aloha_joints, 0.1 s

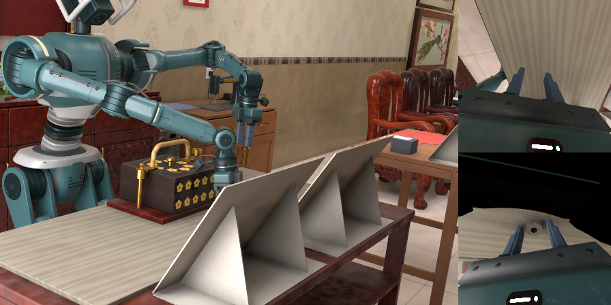R joints 81 -11 -110 32 -82 65 22, 599 45 869, 14 7 -99, -37 93 1, 46. L joints 117 67 -124 104 99 -79 100, 433 364 1001, -1 -1 -100, 92 -38 0, 40. Torso joints 435. Base. Camera 1483 -1350 1406, -53 82 -22, 83 56 9
[2.047, 1.172, -2.165, 1.812, 1.719, -1.385, 1.748, 0.36, 1.418, -0.194, -1.912, 0.555, -1.430, 1.133, 0.383, 0.42, 0.435, 0.000, 0.000, 0.000]

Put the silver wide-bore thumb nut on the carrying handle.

[2.047, 1.173, -2.165, 1.812, 1.720, -1.385, 1.748, 0.36, 1.418, -0.194, -1.912, 0.555, -1.430, 1.133, 0.382, 0.06, 0.435, 0.000, 0.000, 0.000]
